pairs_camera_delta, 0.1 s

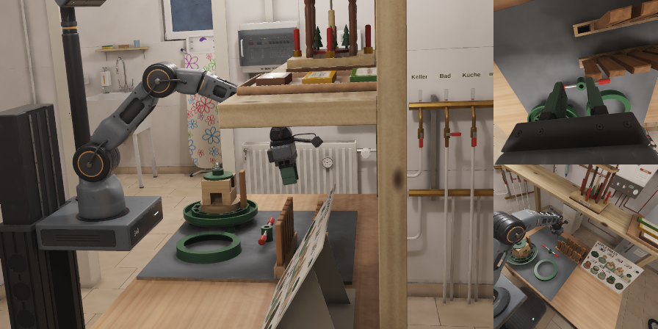R 125 39 1843, 22 96 19, -19 23 -95, 34. Base. Camera 657, -6 -97 -22

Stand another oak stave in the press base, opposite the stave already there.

position x=+35 y=+17 z=-41 rotation rx=-0.2 ry=+0.1 rz=-0.3 | base forward=+0 left=+0 turn_left=+0.0
